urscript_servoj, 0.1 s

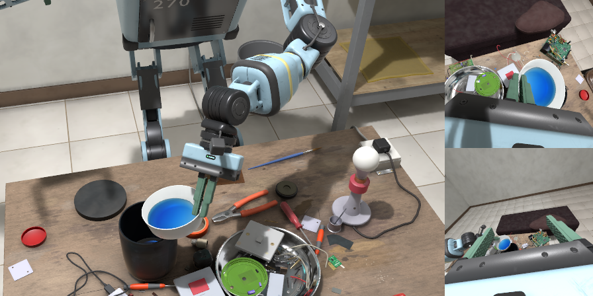R joints 41 73 40 137 72 -73 -147, 454 -393 565, 95 14 -28, 14 -99 -2, 110. L joints 104 -2 -76 59 -131 56 31, 688 -113 216, 53 -36 -77, -54 -84 2, 5. Torso joints 335. Camera 1377 -284 1021, -71 22 -67, 26 96 3
servoj([0.7097, 1.2774, 0.6897, 2.3946, 1.2618, -1.2790, -2.5627]) # right
rq_move(0) # right
servoj([1.8078, -0.0396, -1.3284, 1.0264, -2.2940, 0.9817, 0.5451]) # left
rq_move(244) # left
set_torso([0.335])

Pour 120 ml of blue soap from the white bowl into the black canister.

servoj([1.8034, -0.0361, -1.3193, 1.0219, -2.2761, 0.9745, 0.5338]) # left
rq_move(255) # left
